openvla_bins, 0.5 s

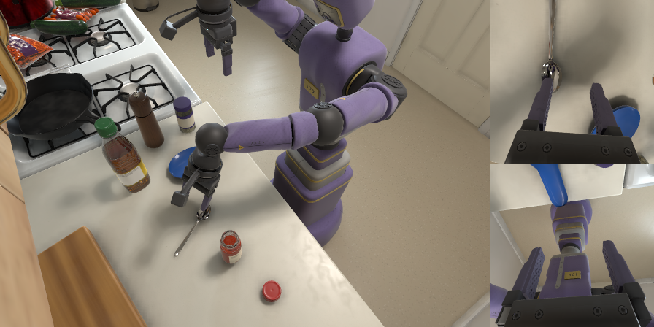R -60 -230 670, 0 57 82, -53 -70 48, 68. L -114 81 688, -29 71 64, -84 -51 19, 43. Camera 661, 0 -57 -82

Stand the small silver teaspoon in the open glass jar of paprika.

128 128 128 128 128 128 255 142 132 127 115 144 116 161
